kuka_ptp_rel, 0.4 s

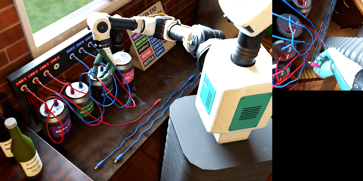R joints 14 65 99 -96 106 -6, 382 -356 339, 55 41 -73, -77 -9 -63, 10, tips 14 35 124, 22 59 127, 4 61 125, -13 55 122, -27 54 109. Torso joints 452. Base. Camera 403 555 1187, -14 -68 -72, -98 19 1

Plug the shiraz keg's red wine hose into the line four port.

PTP_REL {A1 3.50, A2 -1.16, A3 -8.86, A4 -4.64, A5 -3.77, A6 -14.91}
GRIP(0.0)
SET_thumb({thumb_x -0.1, thumb_y 1.4, thumb_z -0.8})
SET_index({index_x -0.6, index_y -1.4, index_z -0.9})
